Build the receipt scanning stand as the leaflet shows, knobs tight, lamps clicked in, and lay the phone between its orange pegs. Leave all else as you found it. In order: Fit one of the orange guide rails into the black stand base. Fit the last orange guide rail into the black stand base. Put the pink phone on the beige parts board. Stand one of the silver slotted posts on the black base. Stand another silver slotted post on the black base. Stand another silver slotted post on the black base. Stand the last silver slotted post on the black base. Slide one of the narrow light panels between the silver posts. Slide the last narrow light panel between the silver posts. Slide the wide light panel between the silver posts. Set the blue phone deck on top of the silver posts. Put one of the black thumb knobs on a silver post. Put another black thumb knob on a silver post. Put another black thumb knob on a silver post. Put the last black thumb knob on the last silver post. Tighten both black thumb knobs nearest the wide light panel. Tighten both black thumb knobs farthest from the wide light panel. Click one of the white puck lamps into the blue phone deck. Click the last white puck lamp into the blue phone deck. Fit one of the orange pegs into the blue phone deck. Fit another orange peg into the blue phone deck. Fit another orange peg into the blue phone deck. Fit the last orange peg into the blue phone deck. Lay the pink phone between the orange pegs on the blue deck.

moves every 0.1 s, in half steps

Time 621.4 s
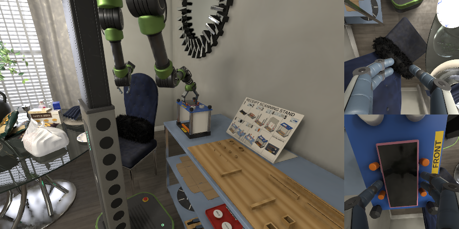C521 R536594565499600500405499469083t500449645i512549647m488549647e492536477 L392587630500600500402500479033t500525645i512475646m488475647e414546549

Rt500496500
R500500497t500498500
Rt500501500i500501500
R500498497t500507500i500496500m500496500
Rt500511500i500492500m500492500
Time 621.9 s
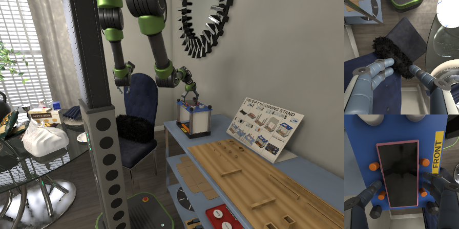C521 R536594565499600500405499469083t500450645i512550647m488550647e492536477 L392587630500600500402500479033t500525645i512475646m488475647e414546549

R500496497t500513500i500490500m500490500
Rt500497500i500502500m500502500
Rt500492500m500505500
Rt500491500
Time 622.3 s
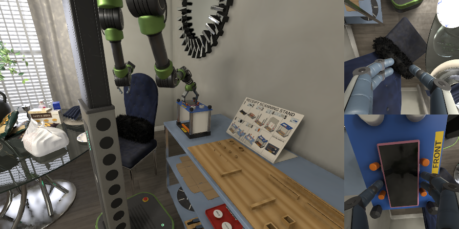C521 R536594565499600500405499469082t500450645i512549647m488549647e492536477 L392587631500600500402500479033t500525645i512475646m488475647e414546549

Rt500497500
hold
Rt500501500
hold
R500482492
R499456483
